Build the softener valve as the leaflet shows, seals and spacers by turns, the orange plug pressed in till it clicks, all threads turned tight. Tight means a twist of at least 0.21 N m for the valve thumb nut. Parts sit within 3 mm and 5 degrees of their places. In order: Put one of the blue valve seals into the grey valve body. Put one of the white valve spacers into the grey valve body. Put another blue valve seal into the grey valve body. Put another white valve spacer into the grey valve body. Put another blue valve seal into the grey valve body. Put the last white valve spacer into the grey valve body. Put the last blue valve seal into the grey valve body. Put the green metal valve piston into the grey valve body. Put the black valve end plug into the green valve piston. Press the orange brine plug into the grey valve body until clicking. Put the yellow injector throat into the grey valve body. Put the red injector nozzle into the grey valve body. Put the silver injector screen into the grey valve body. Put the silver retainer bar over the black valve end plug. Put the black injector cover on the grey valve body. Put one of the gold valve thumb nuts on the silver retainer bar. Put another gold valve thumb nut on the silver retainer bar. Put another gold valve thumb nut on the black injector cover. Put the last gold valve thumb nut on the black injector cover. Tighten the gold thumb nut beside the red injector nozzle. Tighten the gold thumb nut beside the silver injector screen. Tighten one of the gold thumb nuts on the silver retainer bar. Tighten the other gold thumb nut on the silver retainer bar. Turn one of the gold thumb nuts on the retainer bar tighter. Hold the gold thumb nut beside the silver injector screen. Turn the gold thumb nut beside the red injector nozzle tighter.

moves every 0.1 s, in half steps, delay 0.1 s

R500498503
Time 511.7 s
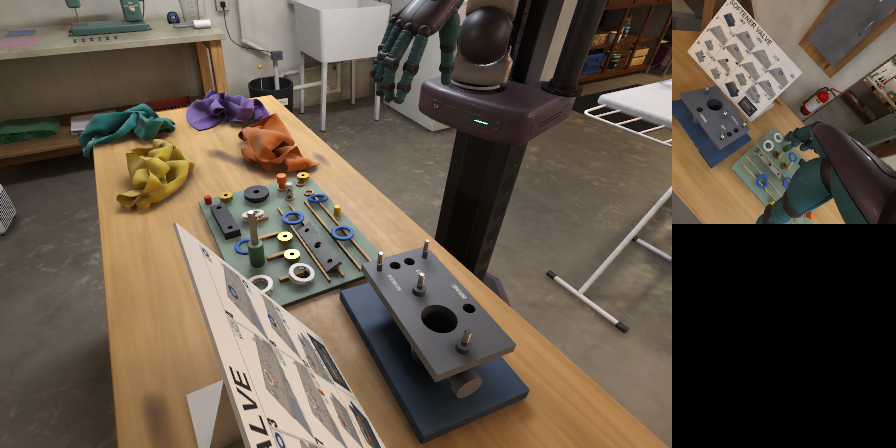C536 R535546395500600500426500432096t515488623i521606624m504606625r487607622l472604602e586460491

B501505495
B503517481
R501500498 B507532464
B511545450
B513552443
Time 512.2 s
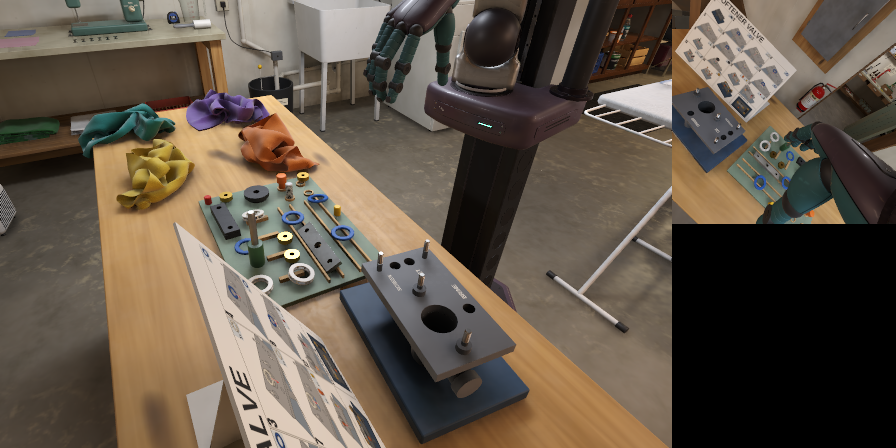C536 R532545392500600500422500438096t515488623i521606624m504606625r487607622l472604602e589460485

B512551443
B510545450
B508533462
B504517479
hold
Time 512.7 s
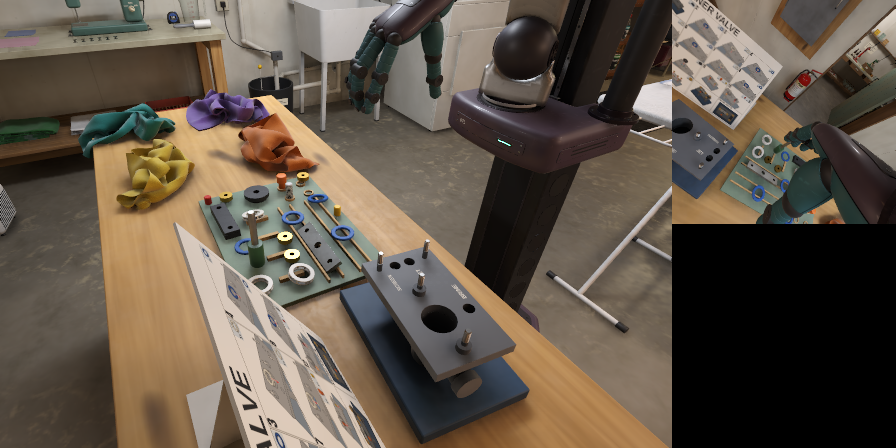C536 R525546382500600501412500453096t515488623i521606624m504606625r487607622l472604602e599460464

hold
hold
hold
hold
hold
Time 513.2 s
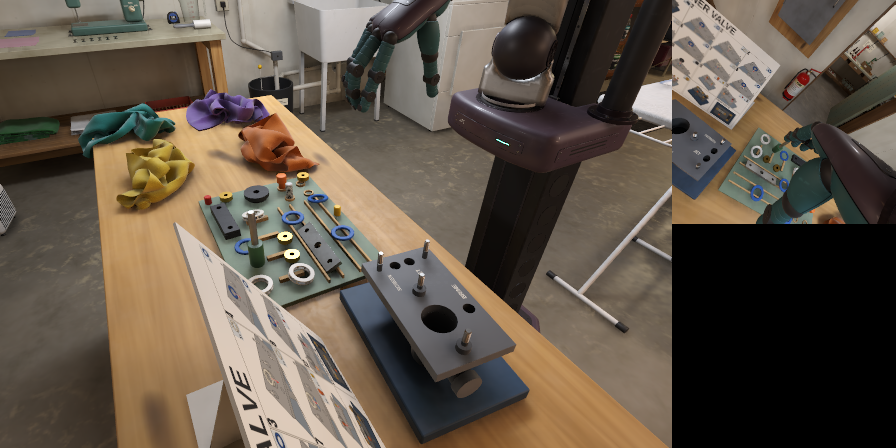C536 R525546384500600500412500453096t515488623i521606624m504606625r487607622l472604602e599460463

hold
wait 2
R500502504501498498500
R498506508504496497500
R495510513506492496500
R495514518508490493500
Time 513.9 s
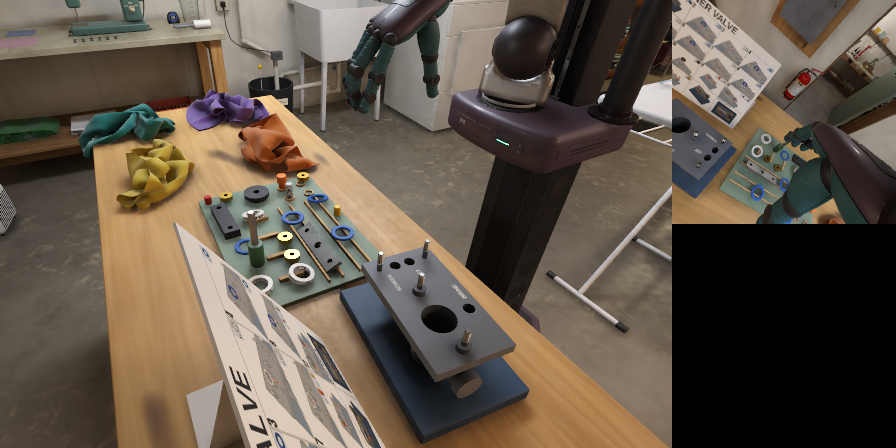C536 R525546384501600501412501452096t515488623i521606624m504606625r487607622l472604602e598460463

R494518521509486491500
R492522525510482489500
R491524527510478489500
R491522527508476488500
R488522528505472489500
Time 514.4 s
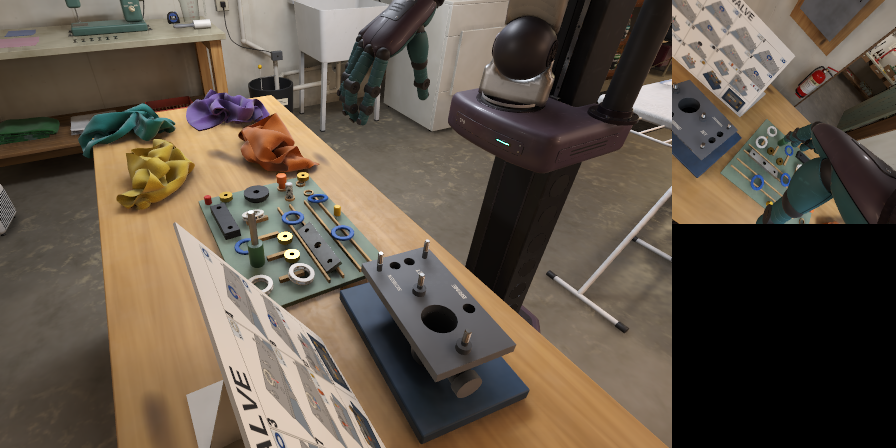C536 R523550388507599509419511443096t515488623i521606624m504606625r487607622l472604602e597460460

R487520525503470490500
R485520526500468491500
R481516524496468494500
R478514522493468496500e474502494
R475510519491470500500
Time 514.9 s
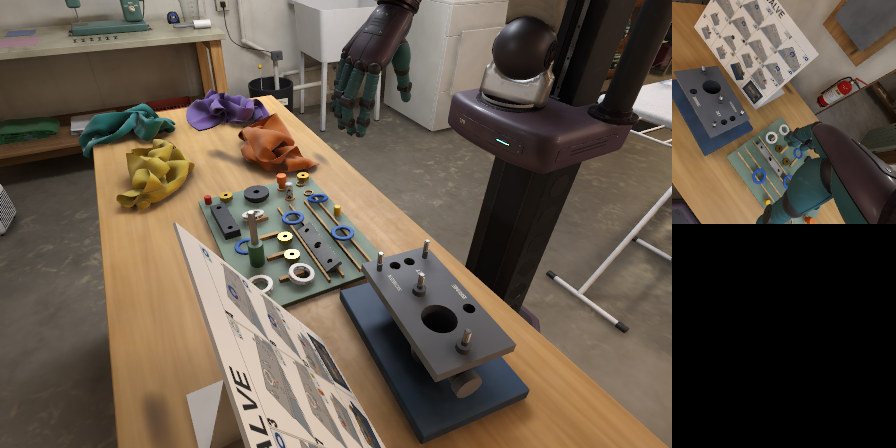C536 R521555394512598513435518426096t515488623i521606624m504606625r487607622l472604602e593460457

R473506518490470502500
R471504517488472505500
R469502516487476507500
R470500514487480509500
R471500512488482510500
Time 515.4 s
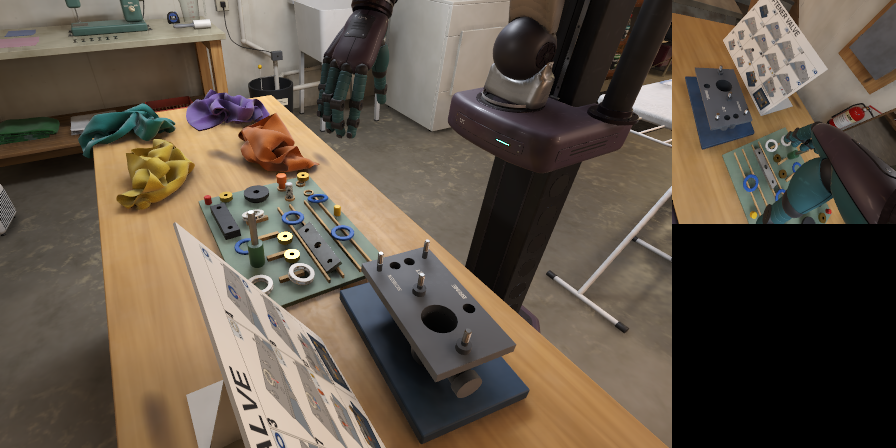C536 R514557397508599508453510413096t515488623i521606624m504606625r487607622l472604602e588460456

R476498512491486509500
R479498510492488507500
R487498509495492506500
R493498505496496504500
hold
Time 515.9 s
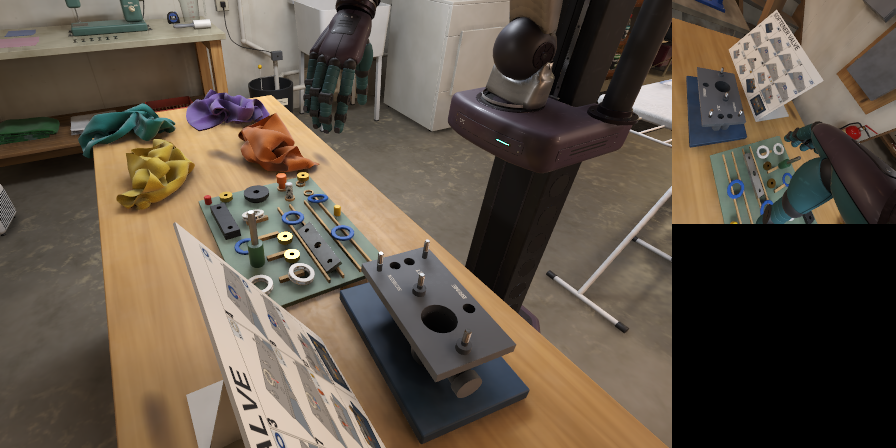C536 R509557398502600501462502408096t515488623i521606624m504606625r487607622l472604602e585461456

hold
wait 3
R503498504
hold
hold
hold
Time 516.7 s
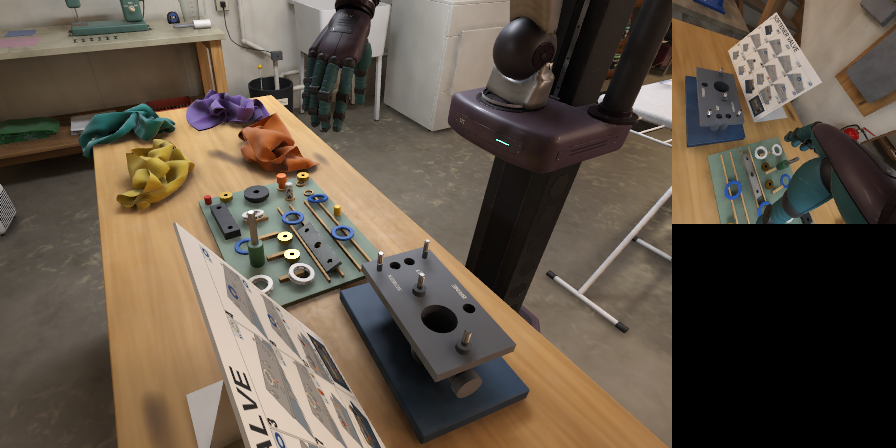C536 R508557399500600500463500407096t515488623i521606624m504606625r487607622l472604602e585461456

R501500503
R501508503e499508502
R501520503e499522502
R501534503e499538502
R501548503e497548501
R501558503e494552499
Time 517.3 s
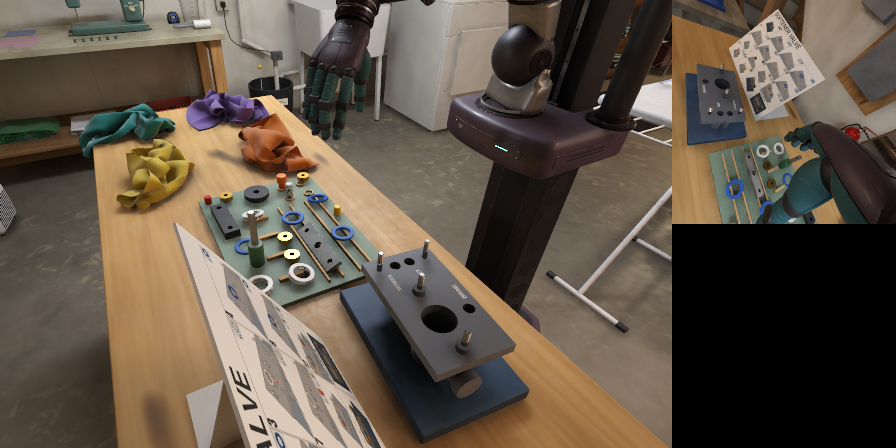C536 R508561399500600500462500407096t515488623i521606624m504606625r487607622l472604602e585464457

R501560503e495552497
R501554503e496550498
R502550501e498550499
R502548501e500550500
R501550503e500550500
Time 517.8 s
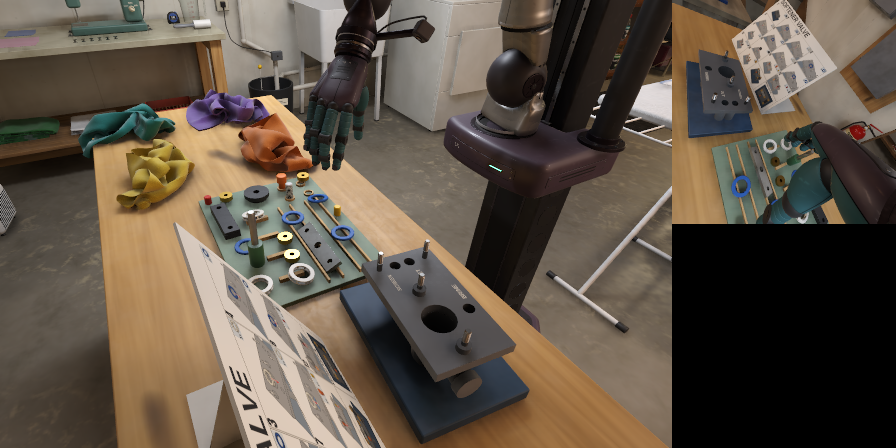C536 R508573399500600500463500407096t515488623i521606624m504606625r487607622l472604602e584475456

R501546503e502550501
R501546503e502550501
R502548501e500550500
R502548501e500550500
R502548501e500550500
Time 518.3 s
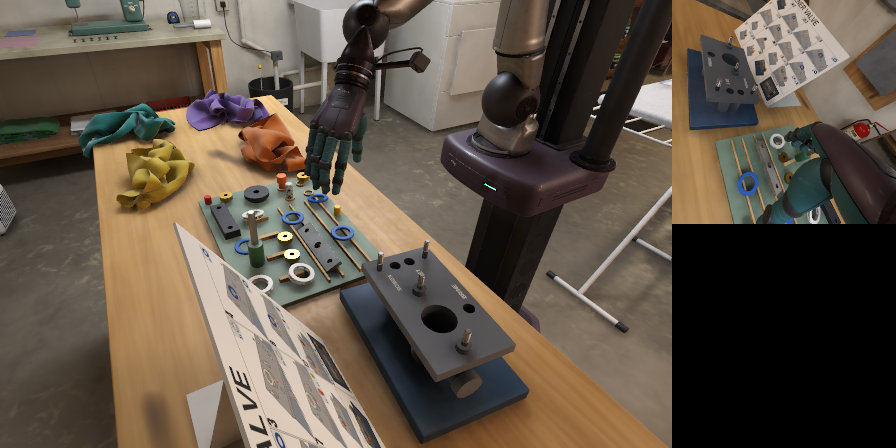C536 R508585399500600500462500407096t515488623i521606624m504606625r487607622l472604602e584487457

R501546503e500550500
R501546503e500550500
R501540503e504548500
R501530503e506542501
Re505526503
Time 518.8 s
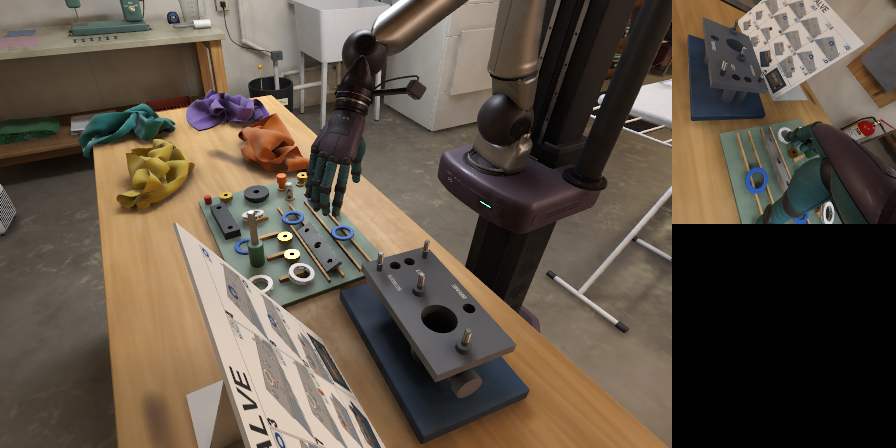C536 R508595399500600500462500407096t515488623i521606624m504606625r487607622l472604602e584498457

hold
hold
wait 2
Ri499500500m500493500r500499500
Ri497500500m500467494r500480501l501492504
Ri495500500m501445473r501448487l503463506
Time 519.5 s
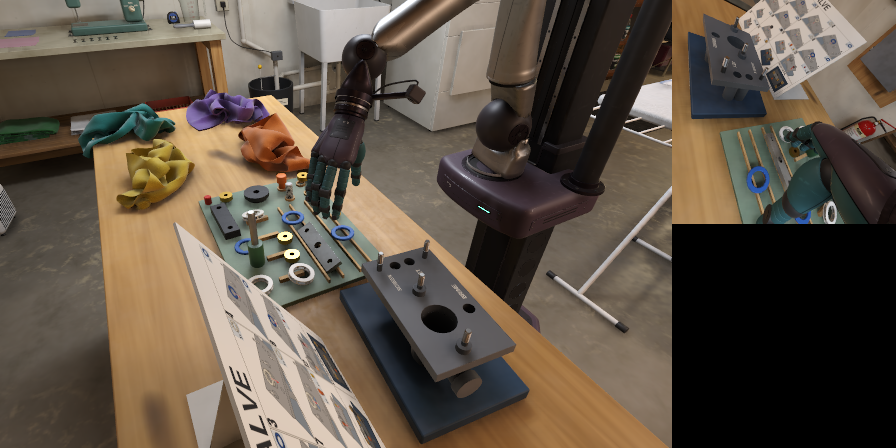C536 R508596399500600500463500407096t515488623i521606624m504605625r487606622l472604602e585501457

Ri495500500m502450457r502438457l507439486
Rm502473461r502459447l506447460
Rl505474456
Rm500498493r501499488l500496474
Rm500499495r500500498l500500492
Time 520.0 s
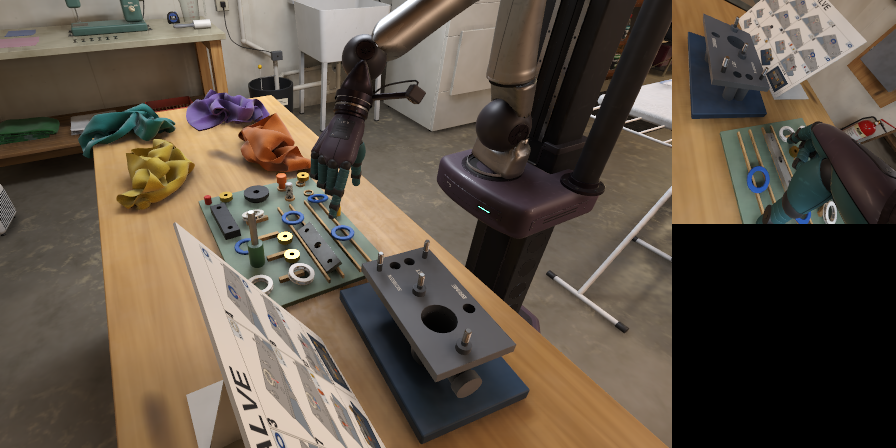C536 R508596399500600500462500407072t515488623i515605624m506544580r490540571l479538571e585501457

Rr500500498
R502500501t500504501i500492501r500500496l500501496
R502502501t500512501i500483498m500500499l500501496
R502506501t500512501i500484496
R500510500t500512499i500485487
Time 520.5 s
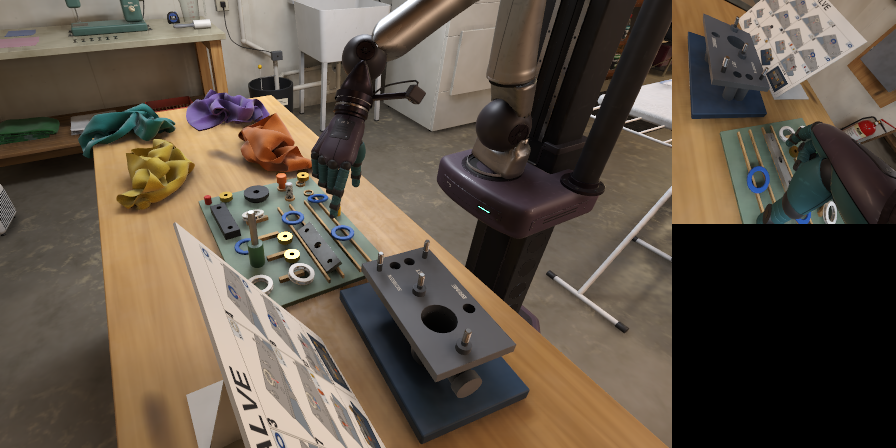C536 R508597399500600500462500407062t515493624i515596625m506543575r490540566l478539560e585501457

R500512500t500510493i501489485
R500514500t500512486i500496493
R502516501t500511484i500498495
R502522501t500508495i500497497m500500499
R502530501t500507504i502489495m500500497r500501498l501500498
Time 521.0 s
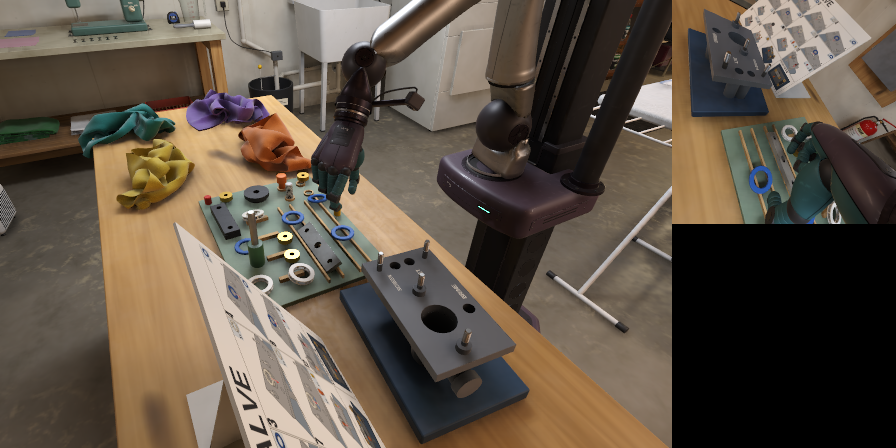C536 R508600399500600500463500407033t516513612i515579610m506543575r490540566l478539560e583501456

R500536500t500499500i500500499m501500500r500501500l501500500
R499538502t500501497i500499500m501500500
R502534501t500498493i499505501m500500502r500500501l500500501
R502530501
R502526501
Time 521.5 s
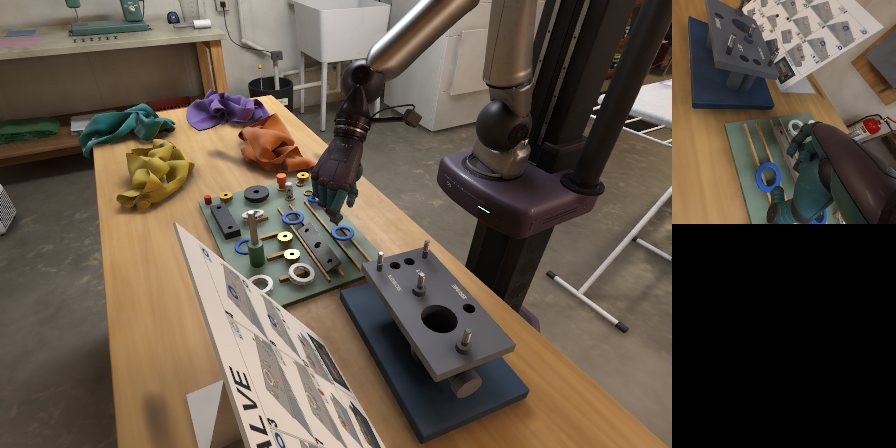C536 R508607398500600500462500407027t516517609i516575607m507543574r490541566l479539559e578502455

R501524503
R501522503
R502520501
R500514500
hold
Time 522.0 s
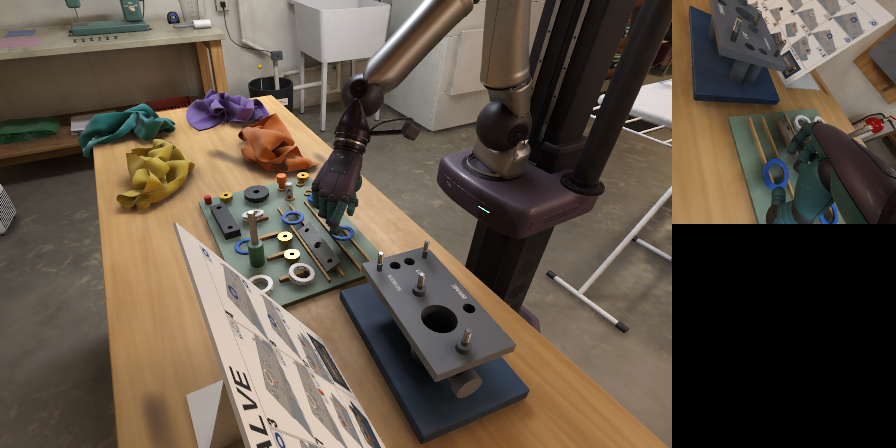C536 R508613398500600500463500407029t516516607i516577607m506543575r490541566l479539560e575503454

hold
hold
R504510502
R504522502
R504530502
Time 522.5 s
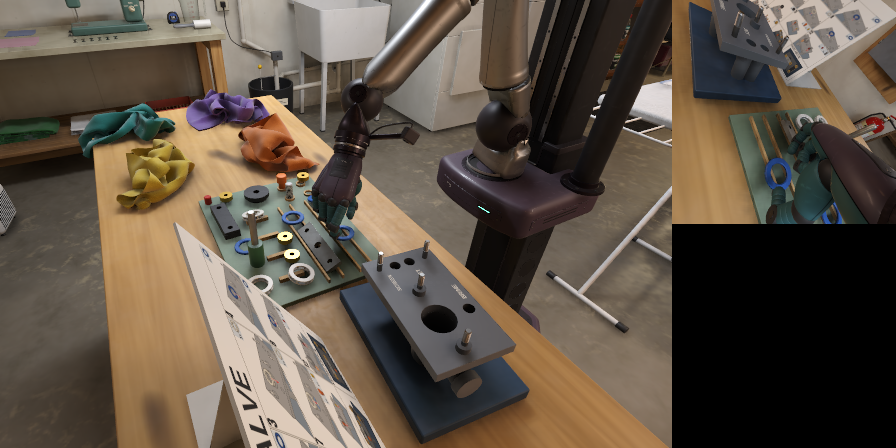C536 R508615398500600500463500407029t516516607i516577607m506543575r490541566l479539560e573503454

R501526503
hold
R502506501
hold
Ri500501501
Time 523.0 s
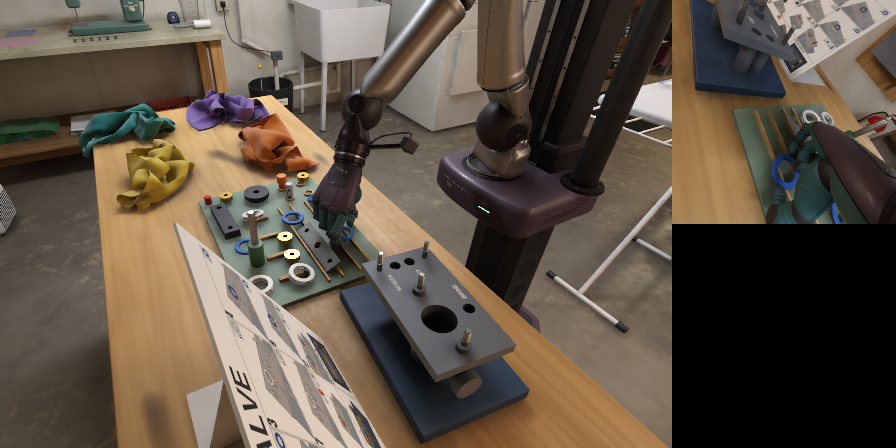C536 R508619398500600500462500407029t516516607i516577607m506543575r490541566l479539560e570504454

hold
Rt500505499i500496501
Rt501505500
Rt501505500i501495501
Rt500501500i500500501
Ri500498500m500500499r500500499l500500499
Rt500502499i500496499m500500497r500500497l500500497
hold
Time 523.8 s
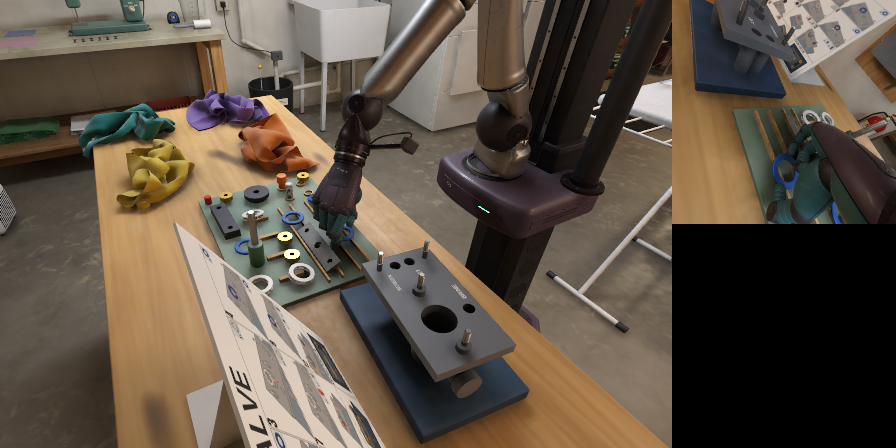C536 R508619398500600500462500407024t516520607i516574607m506544575r490541566l479539559e570504454

Rt500504499m500500497r500500497l501500497
Rm500500497r500500497l501501498
Rm500500497l501501498
Rm500500497r500500497l500500498
Rm500500497l500500498
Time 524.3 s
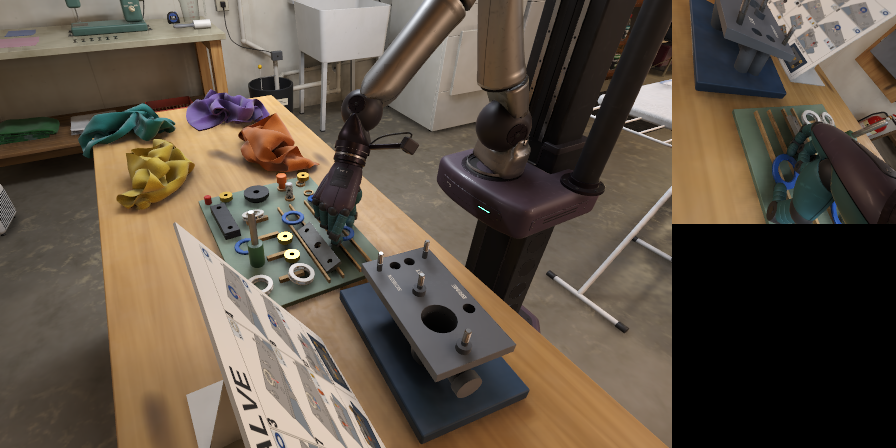C536 R508619398500600500463500407024t516520606i516574607m506544569r490541561l479540555e570504454

R501496503
R501478503m500500497r500501498l500501499
R502452501
R503416499
R506392492
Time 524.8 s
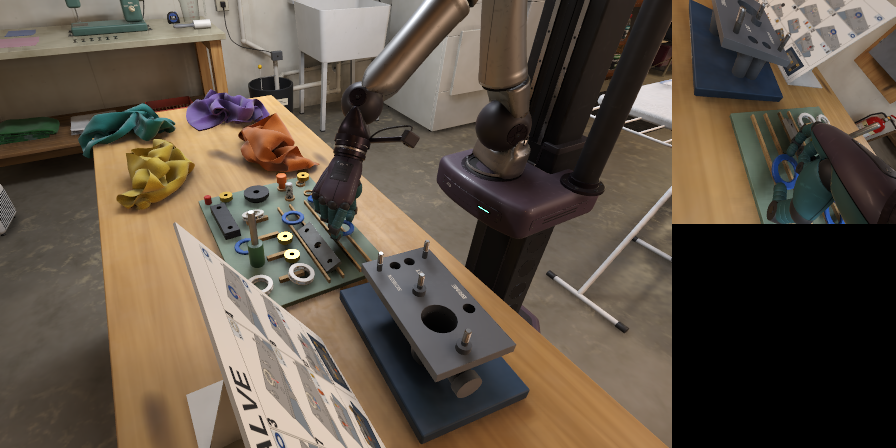C536 R508616398500600500462500407023t516520606i516574607m506544565r490541558l478541553e572504454

R515386470501500498500
R527398442499500497500
R540426413
R549452395497500496500
R553472381
